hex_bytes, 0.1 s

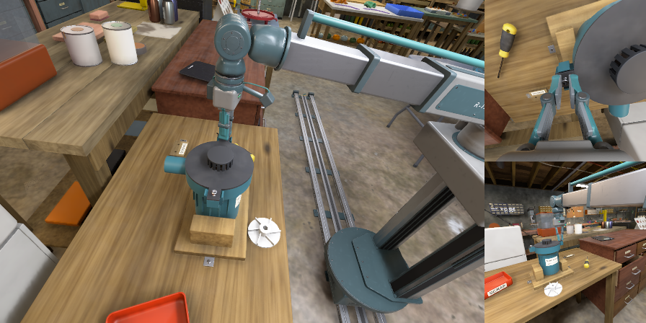R -4 369 496, 0 100 0, -27 0 -96, 11. Base. Camera 607, 8 69 72, 99 -11 0

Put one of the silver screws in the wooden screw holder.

8008008007FE801776EC5800800800
